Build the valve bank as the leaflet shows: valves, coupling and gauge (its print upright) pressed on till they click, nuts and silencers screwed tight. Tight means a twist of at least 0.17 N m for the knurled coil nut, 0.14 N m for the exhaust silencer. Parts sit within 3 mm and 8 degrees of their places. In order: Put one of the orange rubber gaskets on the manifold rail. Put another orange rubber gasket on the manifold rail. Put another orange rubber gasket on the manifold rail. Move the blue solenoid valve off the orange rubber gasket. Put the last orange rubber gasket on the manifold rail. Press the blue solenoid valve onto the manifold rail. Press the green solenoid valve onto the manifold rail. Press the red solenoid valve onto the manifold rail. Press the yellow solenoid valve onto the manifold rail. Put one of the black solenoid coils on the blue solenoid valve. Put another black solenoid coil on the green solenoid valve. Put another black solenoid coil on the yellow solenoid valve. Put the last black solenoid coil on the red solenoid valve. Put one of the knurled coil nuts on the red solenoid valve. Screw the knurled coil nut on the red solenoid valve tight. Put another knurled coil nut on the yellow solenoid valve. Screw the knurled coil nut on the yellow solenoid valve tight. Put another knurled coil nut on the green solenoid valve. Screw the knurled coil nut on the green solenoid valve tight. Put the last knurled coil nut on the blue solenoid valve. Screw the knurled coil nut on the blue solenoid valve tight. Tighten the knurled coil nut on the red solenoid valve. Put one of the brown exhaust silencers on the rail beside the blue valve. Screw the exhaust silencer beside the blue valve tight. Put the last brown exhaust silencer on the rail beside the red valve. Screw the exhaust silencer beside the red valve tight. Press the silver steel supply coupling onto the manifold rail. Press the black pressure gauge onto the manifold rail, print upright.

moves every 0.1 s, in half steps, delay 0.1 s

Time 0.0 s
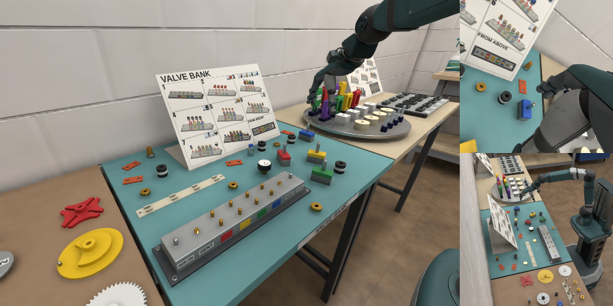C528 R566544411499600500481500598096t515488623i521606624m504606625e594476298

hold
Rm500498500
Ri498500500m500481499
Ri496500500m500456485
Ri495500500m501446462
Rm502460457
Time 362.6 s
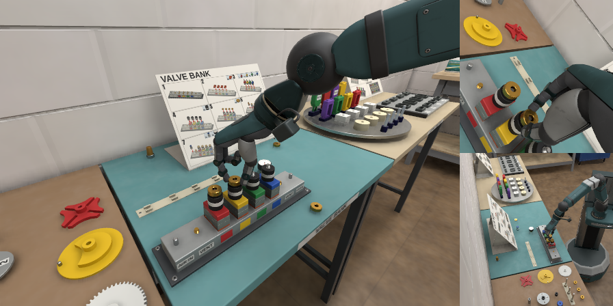C528 R498557335500600500414500551009t512530625i517564626m506545570e599484280

Rt503498500i499503500
Rt502496500i500504500
Rt498497500i503503500
Rt491500500i508500500
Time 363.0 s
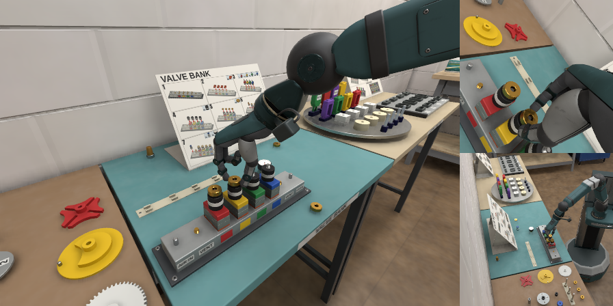C528 R498557336500600500414500551015t514527625i516568626m506545570e599484280

Rt486505500i512496500
Rt487507500i512494500
Rt494508499i506493499
Rt502509499i500492498
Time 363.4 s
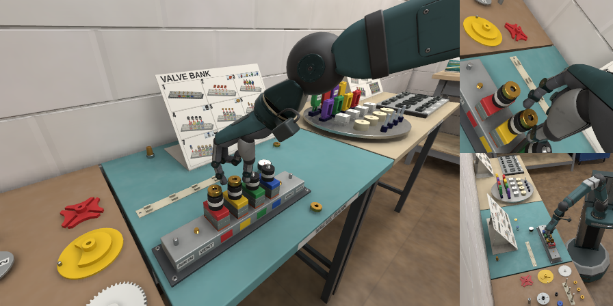C528 R498557336500600500414500551006t499532625i530562626m506545570e599484280

Rt507510499i495490498
Rt508509499i495491498
Rt508505500i495494499
hold
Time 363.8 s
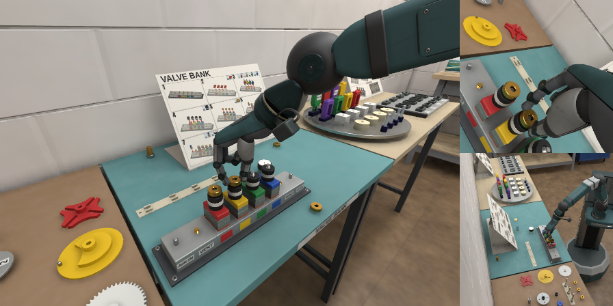C528 R498557336500600500414500551001t503536625i527559626m506545570e599484280

Rt509505499i495494497
Rt510505498i495494497
Rt511505498i494494497
Rt511507498i494494497
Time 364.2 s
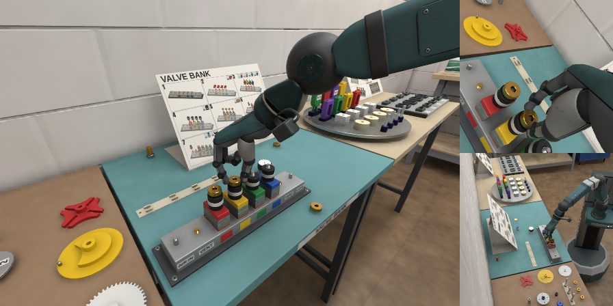C528 R498557335500600500414500551005t505533625i523562626m506545570e599484280

R502500500t512508498i495493498
Ri496493498
hold
Rt506506498i499495498
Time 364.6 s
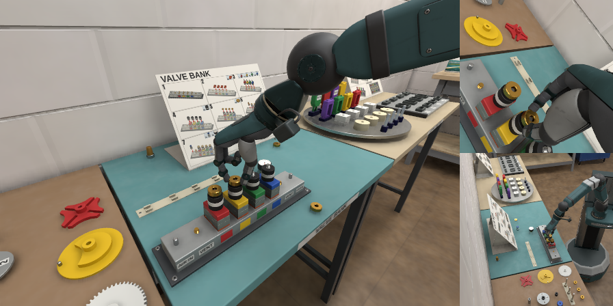C528 R498557335500600500414500551008t510531625i517563626m506545570e599483280

Rt505499499i499501499
Rt505495500i499505500
hold
hold
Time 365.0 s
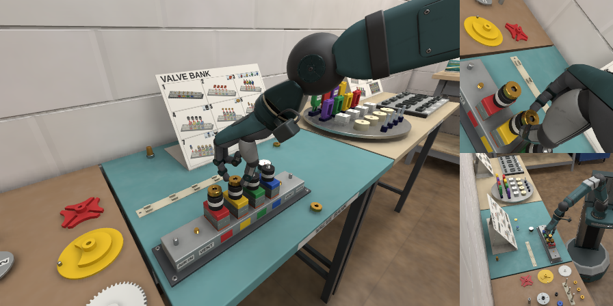C528 R498557335500600500414500551013t514528624i515567625m506545570e599483280

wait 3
Rm500500502
Rm500499504
hold
Rt500497500i500502500
hold
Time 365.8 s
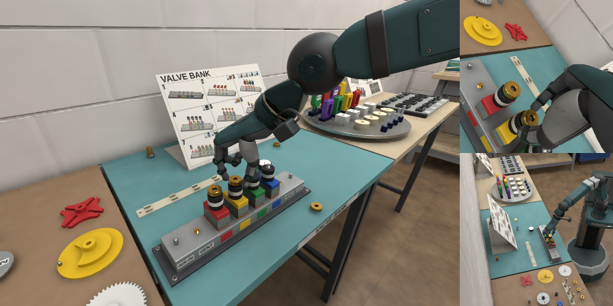C528 R498557335500600500414500551016t515525625i515569626m506544574e599483280

Rt500498500
hold
R498500500
R496502503
R496502503
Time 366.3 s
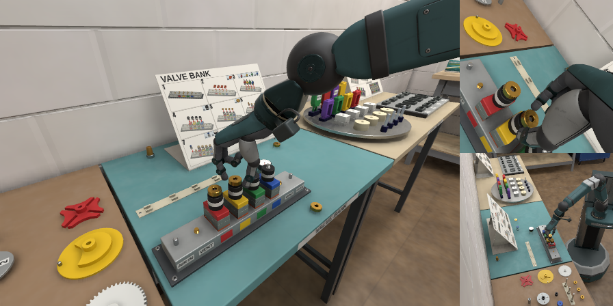C528 R498557336500600500414500551019t515523625i515570626m506544574e599484281

hold
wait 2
Rt500506500i500495500
hold
Rt500506500i500494500
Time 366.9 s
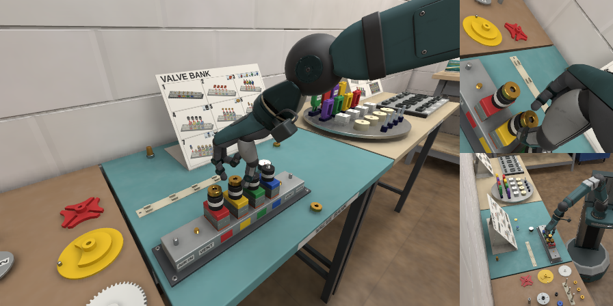C528 R497557336500600500414500551015t515526625i515568626m506544574e599484281

Rt500500499i500494500
Ri500494500
Rt500502500i500498500
Rt500507499i500496498m500500499
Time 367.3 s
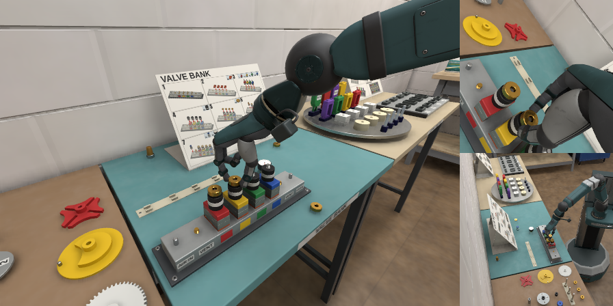C528 R497557336500600500414500551012t515526624i515563626m506544574e599484281

Rt501511498i501493497m500500497
Rt501513497i502490497
Rm500500497
Rm500500497
Rm500500497
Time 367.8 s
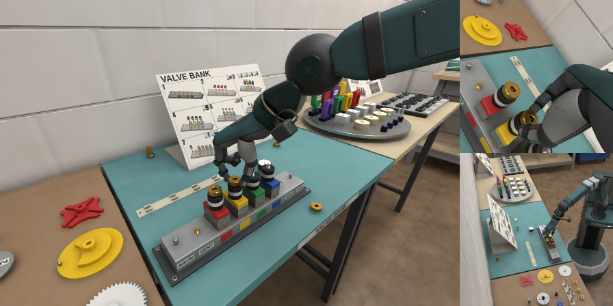C528 R497557336500600500414500551010t515528625i516562625m506544571e599484281

Rm500500497
hold
Rm500500497
hold
Rm500500497
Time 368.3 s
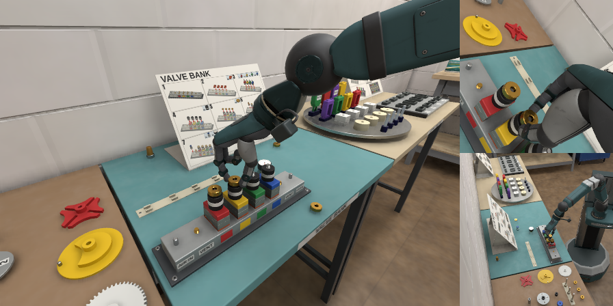C528 R497557336500600500414500551010t515528625i516562625m507544566e599484281

hold
Rm500501498
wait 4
Rt501505499i501495499m500500501
Rt500496500i500504500m500500502
Rt498495500i501504500m500500503
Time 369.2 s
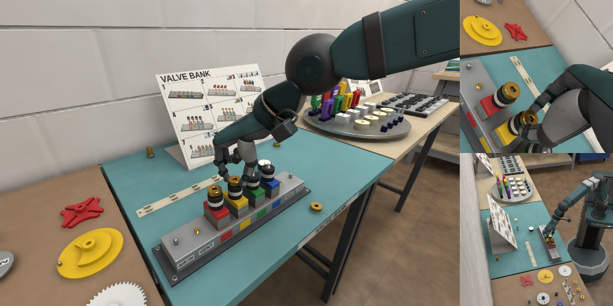C528 R497557336500600500414500551011t515528625i516563626m507545564e599484281

Rt493498500i506503500m500500503
Rt488502500i512498500
Rt486507500i513494500m500500502
Rt491508500i509493500
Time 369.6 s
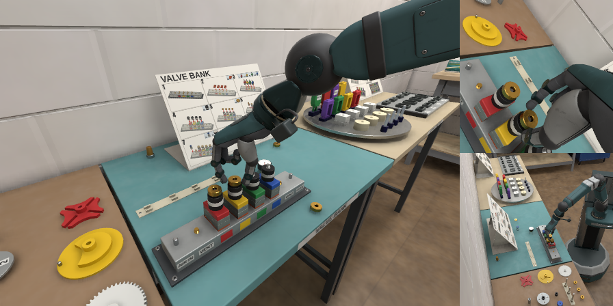C528 R497557336500600500414500551012t503527625i528563626m507545567e599484281

Rt499509500i501492499
Rt506511499i495489497m500500501
Rt510511499i493488497
Rt510506500i495492498m500500501
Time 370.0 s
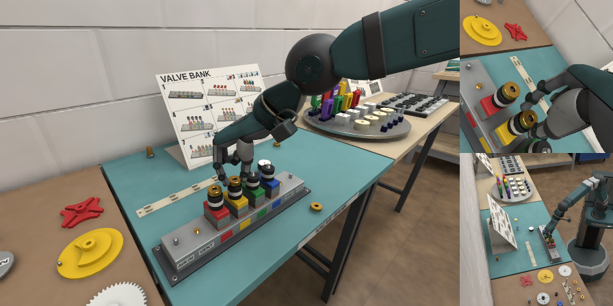C528 R497557336500600500414500551000t502535625i529556625m507545569e599484281

Rt510505499i495492497
Rt510506499i494492497m500500501
R500500500500500498500t511506498i493493496
Rt512507498i493493496
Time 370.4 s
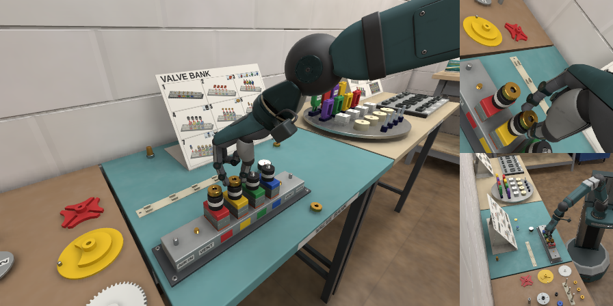C528 R497557336500600500414500551003t503534624i525558626m507545570e598484281

Rt514507498i494492496
Rt515509498i495492497
R503498504t516510498i496491497
hold
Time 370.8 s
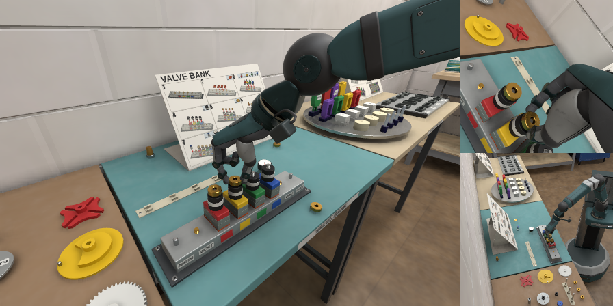C528 R497557335500600500414500550007t503530624i519559625m507545570e598484281

Rt513498501i496504500
Rt513495500i497507500
Ri498507500
Rt500498500i504503500
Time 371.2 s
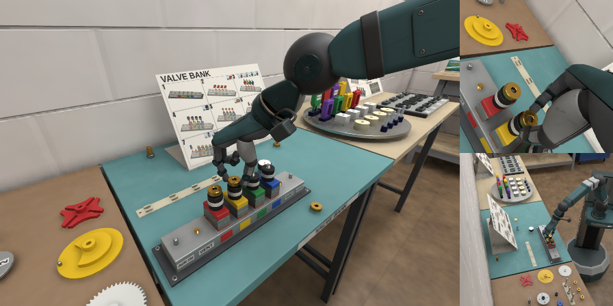C528 R497557336500600500414500551015t516525624i515565625m507545570e598484281

Rt490501500i510499500
Rt485505500i514495500
Rt487507500i512493500
Rt495508500i505492499
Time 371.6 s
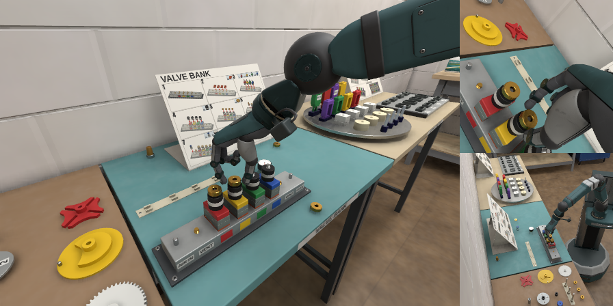C528 R497557336500600500414500551010t502528625i530562626m507545570e598484281

Rt503510500i497490498
Rt509512499i493488497
Rt510507500i494491498
hold
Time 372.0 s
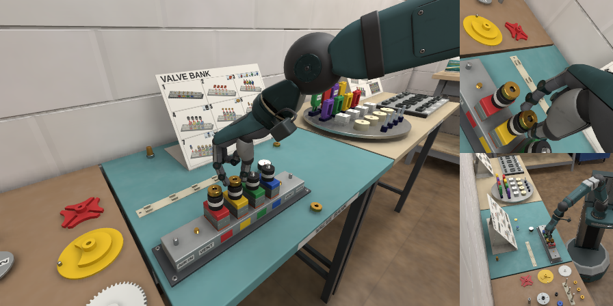C528 R497557336500600500414500551001t503534625i529556625m507545570e598484281

Rt510506499i495492497
Ri494492496
Rt511507498i494493496
Rt512507498i494493496
Rt513508498i494493497
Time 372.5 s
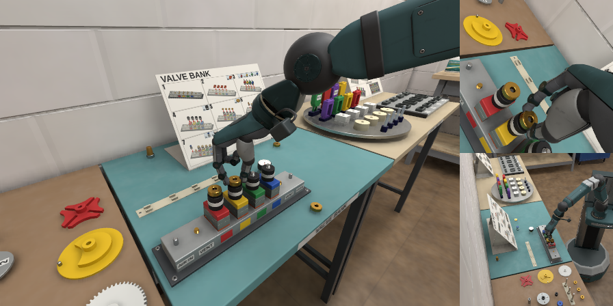C528 R497557336500600500414500551004t503533624i525557625m507545570e598484281

Rt514509498
Ri496492497
R503500504t512510498
Rt511505499i499497498
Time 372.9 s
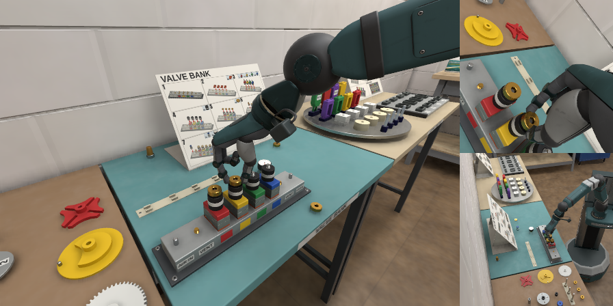C528 R497557336500600500414500550007t504530624i519559625m507545570e598484281

Rt510497500i499504500
Rt510494501i500507501
Ri499506501
hold
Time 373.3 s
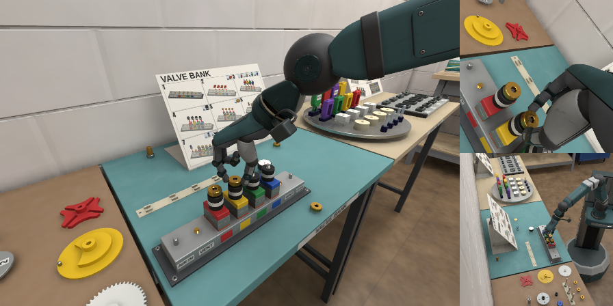C528 R497557336500600500414500551015t512525624i518565625m507545570e598484281

R500498500t502499500i499501500
hold
Rt500501500
Rt500501500i498502500m500499503
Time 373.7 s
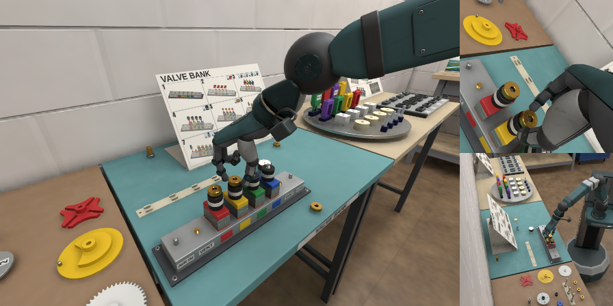C528 R497557336500600500414500551017t514524625i517567626m507545570e598484281

Rm500499504
Rt501503500i499498500m500499504
Rt501506500i500494500
hold
Rt500501500i500494500
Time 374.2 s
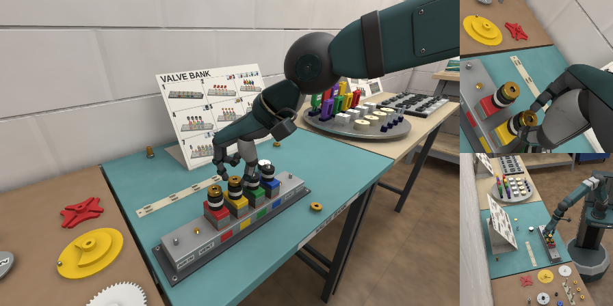C528 R497557336500600500414500551013t515527625i515565626m507544574e598484281

Rt500502499i500498499
Rt501506498i501494498m500500499
Rt501511497i502491497m500500497
Rt501513497i502489497
R500500500m500500497
Rt500511497m500500497
